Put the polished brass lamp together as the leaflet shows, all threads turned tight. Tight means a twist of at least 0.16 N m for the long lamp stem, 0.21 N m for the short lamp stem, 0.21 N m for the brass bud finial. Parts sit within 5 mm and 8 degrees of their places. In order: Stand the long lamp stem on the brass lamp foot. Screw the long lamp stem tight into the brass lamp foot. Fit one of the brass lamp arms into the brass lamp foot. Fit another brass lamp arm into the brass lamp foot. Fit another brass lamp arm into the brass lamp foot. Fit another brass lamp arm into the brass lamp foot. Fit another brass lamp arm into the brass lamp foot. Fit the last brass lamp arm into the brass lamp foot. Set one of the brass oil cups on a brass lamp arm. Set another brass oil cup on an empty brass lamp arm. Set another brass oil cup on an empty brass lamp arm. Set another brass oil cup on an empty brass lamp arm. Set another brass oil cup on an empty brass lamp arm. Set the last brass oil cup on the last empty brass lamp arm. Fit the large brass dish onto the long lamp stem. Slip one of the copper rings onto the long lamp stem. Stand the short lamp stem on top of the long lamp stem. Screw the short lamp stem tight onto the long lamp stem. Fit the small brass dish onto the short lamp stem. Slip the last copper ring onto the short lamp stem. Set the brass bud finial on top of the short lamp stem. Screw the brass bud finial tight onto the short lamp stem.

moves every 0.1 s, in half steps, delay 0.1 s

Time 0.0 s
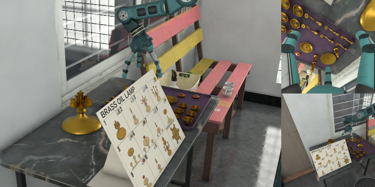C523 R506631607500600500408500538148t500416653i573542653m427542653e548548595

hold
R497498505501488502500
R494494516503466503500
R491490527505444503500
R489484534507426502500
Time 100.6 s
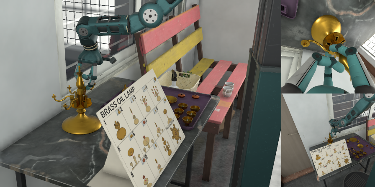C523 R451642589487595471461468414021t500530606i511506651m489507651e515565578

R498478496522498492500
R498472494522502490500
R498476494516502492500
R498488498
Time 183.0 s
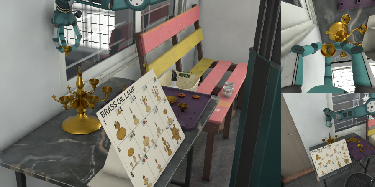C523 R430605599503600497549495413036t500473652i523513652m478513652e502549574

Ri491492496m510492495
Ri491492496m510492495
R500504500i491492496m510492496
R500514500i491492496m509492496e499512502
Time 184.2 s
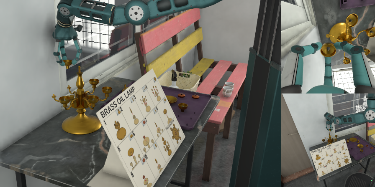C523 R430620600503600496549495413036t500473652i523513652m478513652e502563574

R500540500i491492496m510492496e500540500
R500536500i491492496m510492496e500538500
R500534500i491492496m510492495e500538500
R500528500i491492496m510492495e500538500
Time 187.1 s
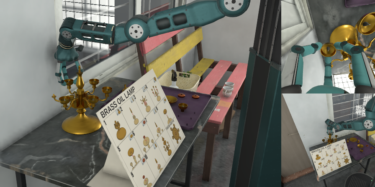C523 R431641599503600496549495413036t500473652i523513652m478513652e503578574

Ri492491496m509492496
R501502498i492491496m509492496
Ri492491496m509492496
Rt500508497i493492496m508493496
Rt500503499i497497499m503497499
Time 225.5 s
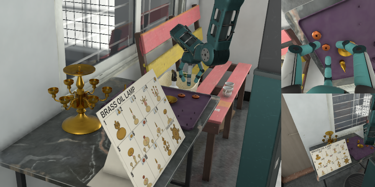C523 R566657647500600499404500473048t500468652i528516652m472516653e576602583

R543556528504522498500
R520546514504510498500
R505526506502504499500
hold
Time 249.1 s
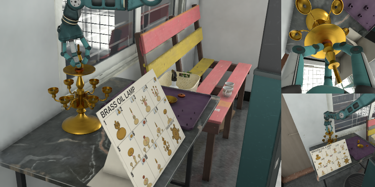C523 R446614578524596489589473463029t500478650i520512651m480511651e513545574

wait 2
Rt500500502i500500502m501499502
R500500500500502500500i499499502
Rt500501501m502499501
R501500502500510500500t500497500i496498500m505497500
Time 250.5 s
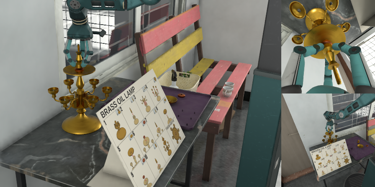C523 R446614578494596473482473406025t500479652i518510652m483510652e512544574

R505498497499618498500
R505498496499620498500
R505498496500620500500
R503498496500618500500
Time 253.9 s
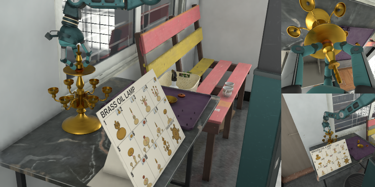C523 R446614578517596521560473575034t500474651i522513652m478513652e512544575

R504500500499380498500t500499501
R503498501499382498500t500499501
R504498503499382498500
R505500502499382498500
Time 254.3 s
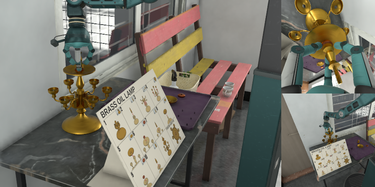C523 R446614578494596527479472594037t500473652i523513653m477514652e511542575

R504500503500382500500
R502500504500380500500
R502500504500380500500
R502498504500382500500
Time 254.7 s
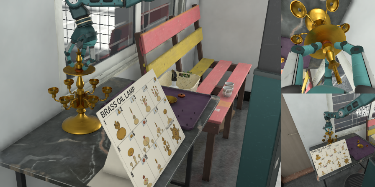C523 R447614578475596512414473543038t500473653i523513653m477514652e510541575

R502500504502382499500
R499500503502380499500
R496500502502380499500
R496500502500382500500
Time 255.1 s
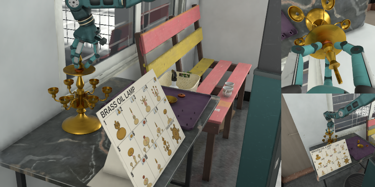C523 R447614578475596489413473460038t500473653i523513653m477514652e511541574

R496500502500382500500
R496500502502380499500
R497500499502380499500
R496500497500382500500
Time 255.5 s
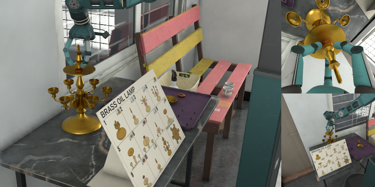C523 R446614579493596474476473407038t500473653i523513653m477514652e511542574

R496500497501382502500
R496500497499382503500
R496500497500382500500
R497500499500390500500
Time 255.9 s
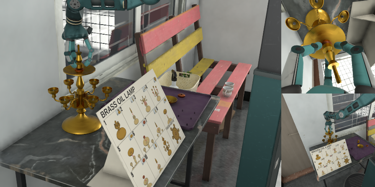C523 R446614578516596478557473423038t500473653i523513653m477514652e512544574

R497500499501432502500
R498500501499476503500
hold
hold
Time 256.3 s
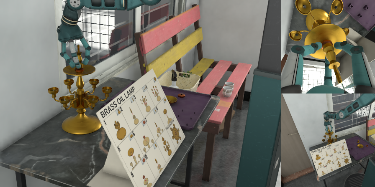C523 R446614578524596489589473462038t500473653i523513653m477514652e513544574

hold
hold
R503500501
hold
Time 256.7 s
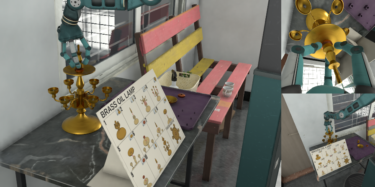C523 R446614578524596489589473462038t500473653i523513653m477514652e513545574

R501500502
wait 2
R500500500
Rt500505500i495497500m504498501
Rm508495501
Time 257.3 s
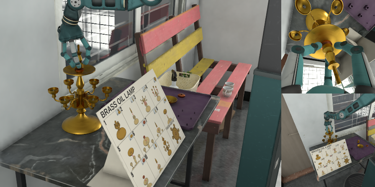C523 R446614578524596489589473462037t500473653i523513653m477514652e513545574

Rt500505500i495497500m505497500
R500500500500502500500t500505500i495497500m505497500
R501500502500528500500t500501499i498499499m503498498
R504500503500572500500t500505498i492495496m510494496
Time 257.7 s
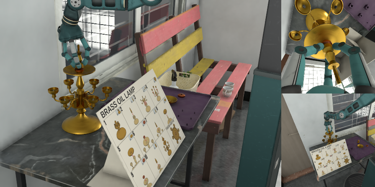C523 R446614578524596488587473460027t500479653i519511653m481511654e513545574

R504502505500606500500t500509496i487493493m514492493
R504500505501618497500t500510496m514492493
R505500502501618497500t500511495i486492493m516491492
R505500502502618499500t500512495i485491492m517490491
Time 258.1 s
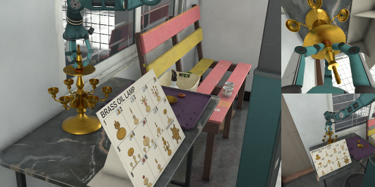C523 R446614578509596474534473410025t500479652i518510652m482510653e513544574

R504498500500620500500m518490490
R506498499500620500500t500512495
R506498499499618498500
R504498498499618498500
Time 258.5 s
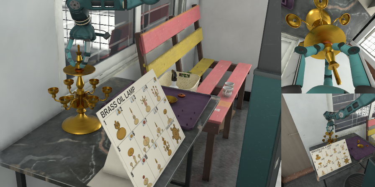C523 R447614578485596477452473417024t500480652i517510652m482510653e512544574

R504498498499620498500
R503498496500620500500
R503498496498618501500
R501498497498618501500
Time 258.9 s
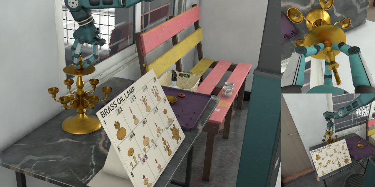C523 R447614578473596497405473485024t500480652i518510652m482510653e510541574

R500498496498620501500
R498498496498620501500
R498498496498620501500
R496498497499620503500
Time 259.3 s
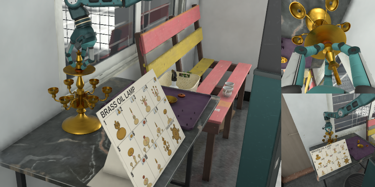C523 R447614578481596519428473564024t500480652i518510652m482510653e510540574

R497498499499620503500i484491491
R496498500499620503500
R496498502499620503500
R496498502499620503500
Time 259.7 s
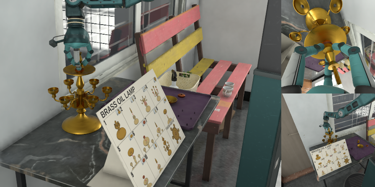C523 R446614578503596527504473596024t500480652i518510652m482510653e510541575

R497498504502620504500
R497498504502620504500
R497498504502620504500
R498500505501620502500
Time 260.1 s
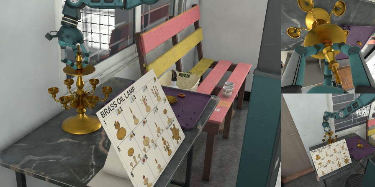C523 R446614578523596515577473557024t500480652i518510652m483510652e512544575

R498500505501592502500
R499498503504546503500
hold
Rt500508496i489494494m512493494
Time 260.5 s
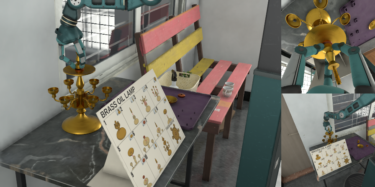C523 R446614578527596502596473510024t500480652i518510652m482510653e513545575

Ri488494494m513493494
R500498500500500500500t500510496i486493493m515492493
Rt500506498i491495496m509495496
Rt500502500i497498499m503498499
R500498500500498500500t500499500i501500500m499500500
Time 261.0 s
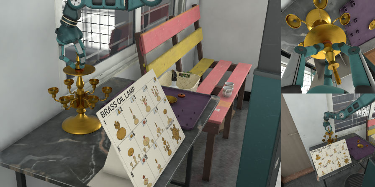C523 R446614578526596502596473510025t500479652i518510652m482510653e513545575

Rt500499500i501501500
R500500500500490500500t500498499i501501499m499501499
R502500499502450499500t500498499i502501499m498501499
R503500496502408499500t500496500i504502500m496502500
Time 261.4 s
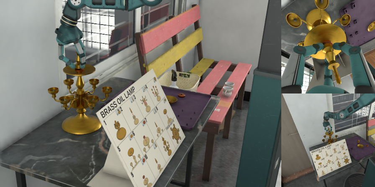C523 R446614578526596504595473517029t500477652i520511652m480511653e513545575

R503500496499388498500i503502500m497502500
R503500496499382498500
R504500498498380501500m498501500
R504500498498382501500
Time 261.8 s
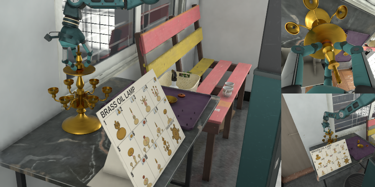C523 R446614578515596523551472582036t500474652i523513652m477513653e512543575

R504500500500382500500
R504498500500380500500i501500500
R504500503499380498500
R504500503499382498500t500499500
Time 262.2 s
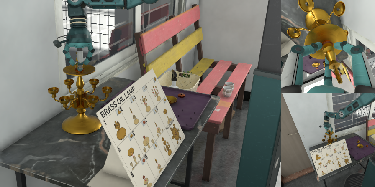C523 R447614578491596526468473591038t500474652i523513652m476514653e512543575

R504500503499382498500
R504500503500382500500
R502498504500382500500
R502498504502380499500
